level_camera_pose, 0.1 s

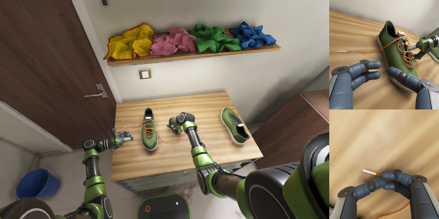R 71 908 477, 0 100 0, 84 0 -54, 0, tips 0 -3 126, 12 3 129, -12 2 129. L -221 813 405, 55 50 67, 83 -41 -38, 13, tips 0 15 129, 12 -14 130, -12 -14 130. Base. Camera 1787, 0 80 60, 100 0 0
R518727369500600500584500446000t500500500i500500500m500500500 L445703351555550567583459462013t500500500i500500500m500500500 B500500500

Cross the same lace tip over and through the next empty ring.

Rt500507495i500493496m500494497 Li500501500
